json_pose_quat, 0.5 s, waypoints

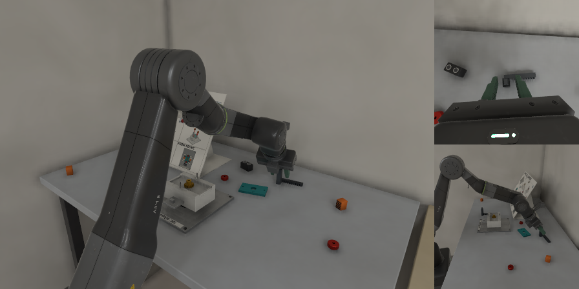R 722 -145 840, 61 -3 -79, -5 -100 0, 38. Base. Camera -154 -327 1284, 84 39 -37, 42 -91 0
{"arm": {"position": [0.722, -0.145, 0.840], "rotation": [0.009, 0.947, -0.021, 0.321], "gripper": 0.038}, "base": [0.000, 0.000, 0.000]}

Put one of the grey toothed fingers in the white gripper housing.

{"arm": {"position": [0.722, -0.145, 0.841], "gripper": 0.000}}
